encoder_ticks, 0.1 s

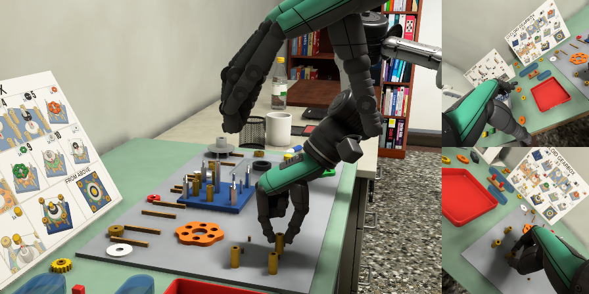R joints 122 30 -109 126 -124 75 -82, 466 0 49, 0 0 -100, 99 11 0, 3, tips 16 33 124, 16 58 126, 6 44 65, -10 41 59, -21 41 53. L joints 117 82 -53 126 93 -100 43, 423 292 306, 0 0 -100, -100 0 0, 96, tips 15 12 123, 21 -106 124, 4 -106 125, -13 -107 122, -28 -104 102. Torso joints 130. Base. Camera 401 732 408, 21 -94 -28, -98 -22 1
3435,2388,813,3478,642,2902,1109,3,16,33,124,16,58,126,6,44,65,-10,41,59,-21,41,53,3374,2981,1441,3484,3106,908,2541,96,15,12,123,21,-106,124,4,-106,125,-13,-107,122,-28,-104,102,130,0,0,2048

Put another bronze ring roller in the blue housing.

3462,2425,836,3479,688,2912,1075,0,17,40,122,16,51,124,6,45,65,-10,41,59,-21,41,53,3374,2980,1441,3484,3105,908,2542,96,15,12,123,21,-106,124,4,-106,125,-13,-107,122,-28,-104,102,130,0,0,2048
